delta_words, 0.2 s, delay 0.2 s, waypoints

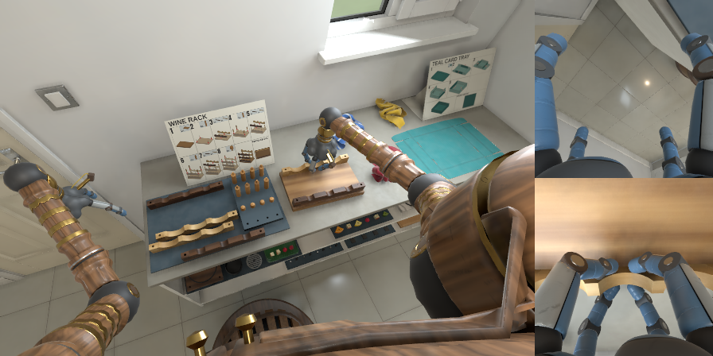R 223 898 669, -3 100 -1, -86 -2 51, 29, tips 0 -25 178, 25 -2 177, -3 24 177, -25 2 177. L -639 816 357, 0 100 0, 95 0 30, 195, tips 0 110 179, 110 0 179, 0 -110 179, -110 0 179. Base. Head -18 56. Camera 941, 0 83 55, 100 0 0

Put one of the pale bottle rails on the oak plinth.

R right 0 tipaway 0 open 19t500489501i510502502m502509501r492498501 L right 0 tipaway 0 B500500500
